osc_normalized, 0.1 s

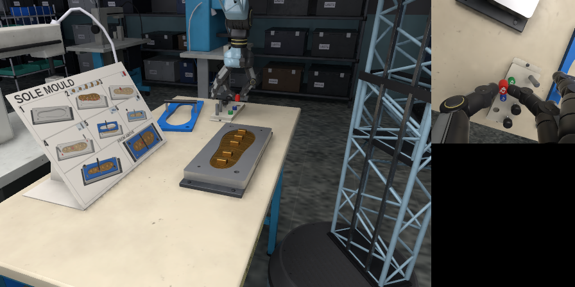R 376 -332 113, 0 -1 -100, 97 -24 0, 13, tips 0 -19 175, 30 95 176, 0 17 177, -30 96 176. Camera 773 834 454, -23 -88 -42, -97 26 0

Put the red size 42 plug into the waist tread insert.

[0.058, 0.149, 0.014, 0.000, 0.000, 0.000, 1.00, 0.000, 0.000, 0.000, 0.000, 0.000, 0.000, 0.000, 0.000, 0.000, 0.000, 0.000, 0.000]
